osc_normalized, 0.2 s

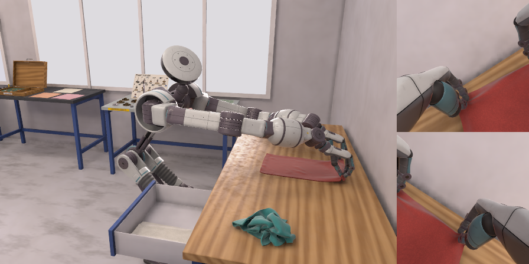R 1090 -12 855, 24 3 -97, 96 14 24, 0, tips 20 46 153, 29 66 155, 5 65 154. L 1056 224 855, 24 4 -97, -96 -14 -24, 0, tips 22 -53 151, 34 -65 153, 6 -68 153. Base. Camera 1018 -1728 1587, -38 87 -31, 92 40 0

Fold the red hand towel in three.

[0.016, -0.002, -0.001, 0.000, 0.000, 0.000, 1.00, 0.000, 0.000, 0.000, 0.000, 0.000, 0.000, 0.000, 0.000, 0.000, 0.012, 0.002, 0.005, 0.011, -0.020, 0.011, 1.00, 0.000, 0.000, 0.000, 0.000, 0.000, 0.000, 0.000, 0.000, 0.000, 0.000, 0.000, 0.000]
